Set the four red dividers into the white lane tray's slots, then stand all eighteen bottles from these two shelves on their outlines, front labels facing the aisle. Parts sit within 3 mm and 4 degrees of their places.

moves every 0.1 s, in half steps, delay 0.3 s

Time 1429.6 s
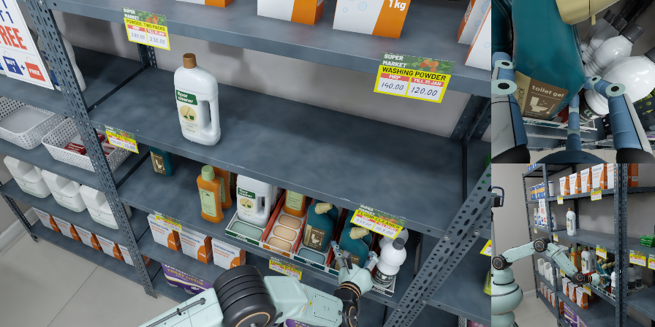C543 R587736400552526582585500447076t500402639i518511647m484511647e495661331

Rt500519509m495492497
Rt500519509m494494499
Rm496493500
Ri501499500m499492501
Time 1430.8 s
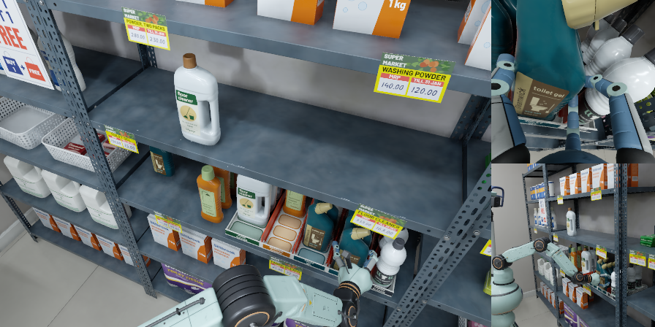C543 R587736400551526582585500447076t500406640i520511647m482511650e495661331

Rt500539509i491497498m491503498
Rt500537506i492488497m492497497
Rt500533505i493478494m496491497
Rt500527506i490476493
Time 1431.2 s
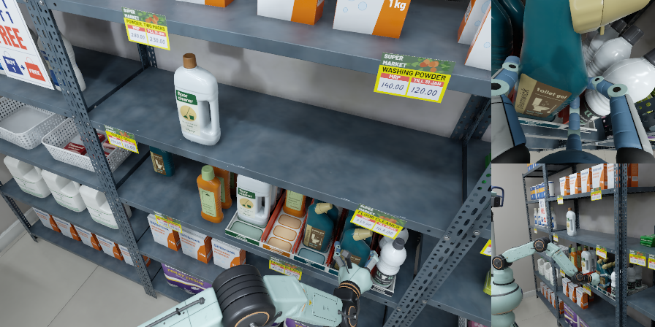C543 R587735400551526582585500447075t500416643i518517648m479517649e495660331

hold
hold
hold
R502500498
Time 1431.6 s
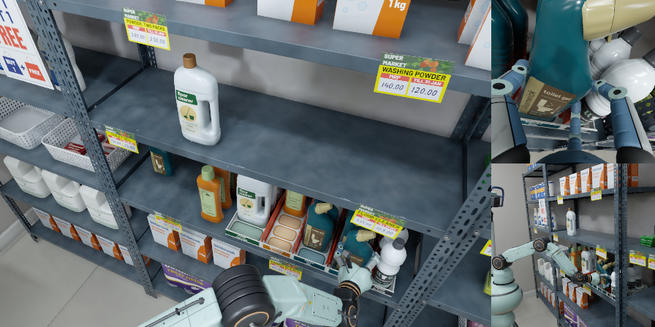C543 R587735400551525582585500447077t500423646i517522648m474521647e495660331

R502494498
hold
R502496500t500502500
Rt500500499
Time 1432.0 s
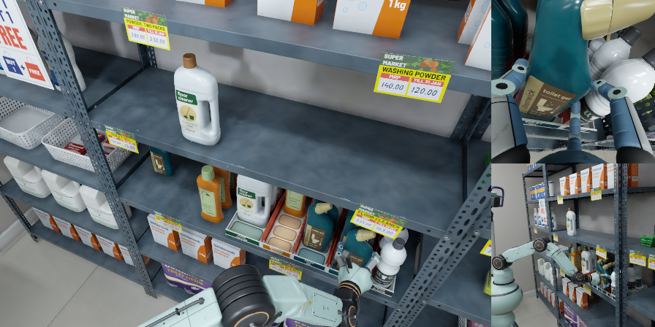C543 R587735400551526582585500447077t500422646i517522648m473521647e495660331

Rt500499499i493476493
Rt500506502m500494498
Rt500514506i495484495m499496498
Rt500522509i497486496m498496498
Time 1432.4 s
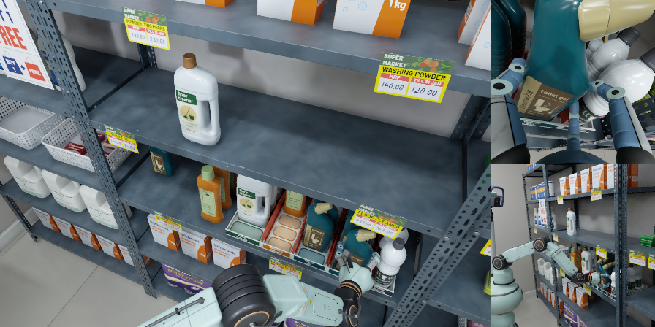C543 R588735400552526582585499447078t500419645i515520648m471519647e494660331

hold
hold
Rt500515503
Rt500519503
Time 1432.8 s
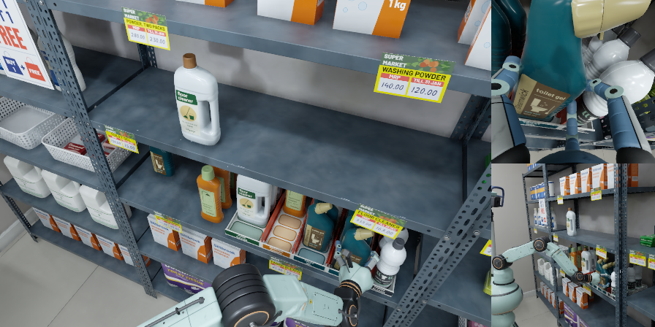C543 R587735400552526582585499447078t500413643i514516647m470514645e494660331

R500496498t500522503
R498490500498500498500t500527504m498494498
R494480499498500496500t500529506m499494498
R492472499498500496500t500523507i499482496
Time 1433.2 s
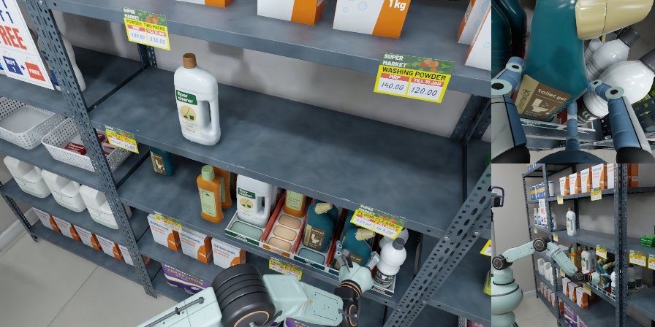C543 R587734400552526582585499447078t500416644i514518648m469515645e494660331

R488460497496500496500
R487452493497500494500
R485464476
R482484462
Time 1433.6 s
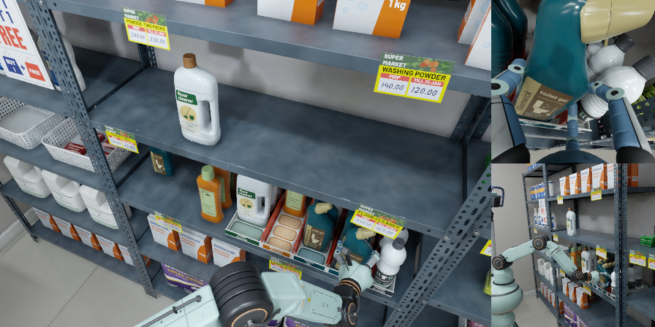C543 R587731400552526581585496447077t500420644i512520647m468517644e493656331

R475498455500498502500
R462504458500496502500
R447506472502496500500
R435504491
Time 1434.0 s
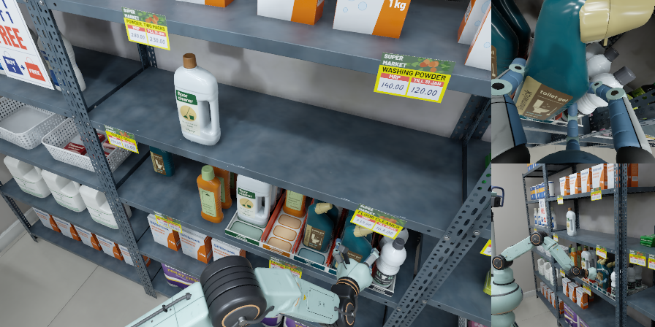C543 R583724395553526581584492447078t500420645i512520647m468518644e490648328

R422504510
R415500523500498502500
R410500532
R405498538
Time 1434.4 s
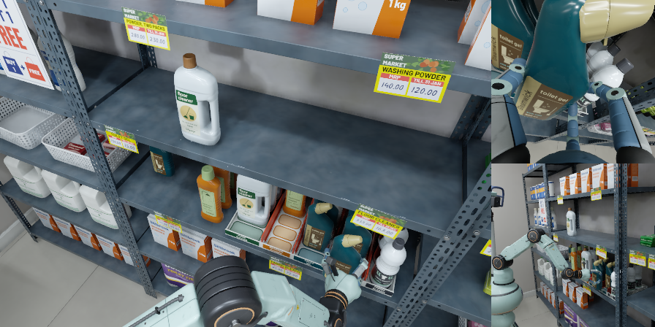C543 R572726389552525582585493448078t500420645i512520647m468518644e487643326

R407498542
R409498544
R411498543
R413498541
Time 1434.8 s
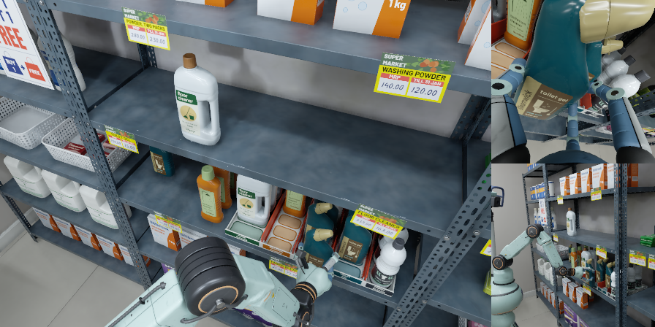C543 R553726396551526582586493449078t500420645i512520647m468518644e479636331

R415496539
R413496541
R417496541
R419498539
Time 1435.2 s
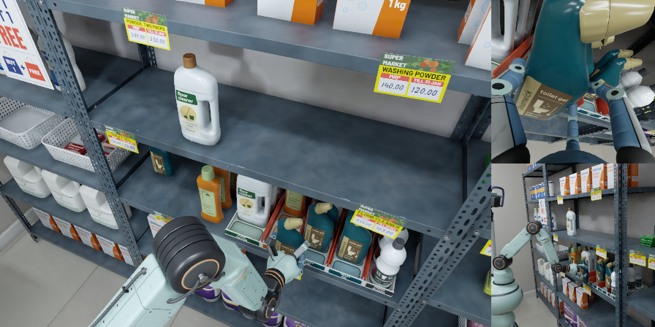C543 R533726406551526582586493449078t500420645i513520647m468518644e470631339

R424498536
R426498534
R424498536
R421496538
